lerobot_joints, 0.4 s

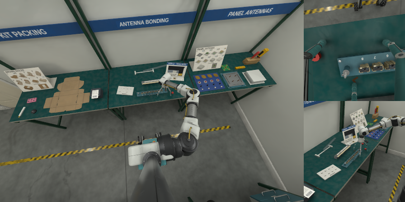R joints 75 33 -101 69 86 -69 -14, 653 -266 13, -4 0 -100, 61 79 -2, 175, tips 0 -96 199, 84 48 200, -84 48 199. Torso joints 458. Base. Camera 39 -17 1161, 41 -6 -91, -16 -99 0
{"j1.pos": 74.5, "j2.pos": 33.5, "j3.pos": -101.2, "j4.pos": 69.3, "j5.pos": 85.6, "j6.pos": -68.6, "j7.pos": -14.4, "grip.pos": 100, "thumb_x.pos": 0.0, "thumb_y.pos": -96.4, "thumb_z.pos": 199.5, "index_x.pos": 83.5, "index_y.pos": 48.2, "index_z.pos": 199.5, "middle_x.pos": -83.9, "middle_y.pos": 48.2, "middle_z.pos": 199.2, "t1.pos": 458.4, "forward.pos": 0.0, "left.pos": 0.0, "turn_left.pos": 0.0}

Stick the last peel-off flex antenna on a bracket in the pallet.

{"j1.pos": 75.1, "j2.pos": 33.5, "j3.pos": -100.9, "j4.pos": 69.4, "j5.pos": 86.3, "j6.pos": -69.8, "j7.pos": -14.7, "grip.pos": 100, "thumb_x.pos": 0.0, "thumb_y.pos": -95.6, "thumb_z.pos": 199.5, "index_x.pos": 83.3, "index_y.pos": 47.9, "index_z.pos": 199.7, "middle_x.pos": -83.1, "middle_y.pos": 47.8, "middle_z.pos": 199.6, "t1.pos": 458.3, "forward.pos": 0.1, "left.pos": 0.0, "turn_left.pos": 0.0}
